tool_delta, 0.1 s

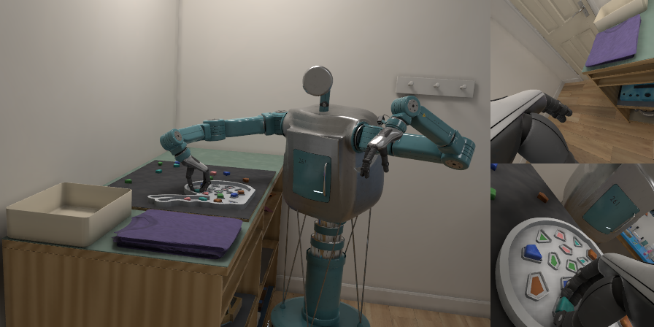R -159 521 1934, 0 100 0, 99 0 16, 19, tips 16 29 125, 24 62 126, 6 62 125. L 421 326 1535, 0 100 0, 74 0 67, 96, tips 15 12 123, 21 -106 124, 4 -106 125. Base. Camera 1406, 1 21 98, 100 -5 0

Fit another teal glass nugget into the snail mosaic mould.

R500500502500500500504t500499500i500503500m500503500 L500499500 B500500500
